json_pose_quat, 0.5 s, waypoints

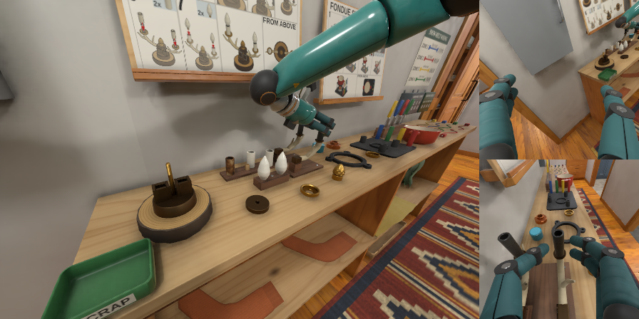R 489 -489 954, -2 -88 -47, -100 2 0, 31, tips 0 -24 145, 12 24 146, -12 24 147. L 169 443 1155, 88 -43 -20, -47 -78 -41, 126, tips 0 75 145, 12 -74 147, -12 -74 147. Base. Head -29 25. Camera 189 -45 1069, 79 -45 -42, -49 -87 0
{"right": {"position": [0.489, -0.489, 0.954], "rotation": [0.367, 0.600, -0.613, 0.360], "gripper": 0.031, "thumb": [0.000, -0.024, 0.145], "index": [0.012, 0.024, 0.146], "middle": [-0.012, 0.024, 0.147]}, "left": {"position": [0.169, 0.443, 1.155], "rotation": [0.008, 0.701, -0.332, 0.631], "gripper": 0.126, "thumb": [0.000, 0.075, 0.145], "index": [0.012, -0.074, 0.147], "middle": [-0.012, -0.074, 0.147]}, "base": [0.000, 0.000, 0.000], "head": [-0.513, 0.431]}

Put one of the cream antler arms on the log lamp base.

{"right": {"position": [0.491, -0.502, 0.946], "rotation": [0.366, 0.600, -0.613, 0.360], "gripper": 0.027, "thumb": [0.000, -0.022, 0.145], "index": [0.012, 0.021, 0.146], "middle": [-0.012, 0.022, 0.147]}}
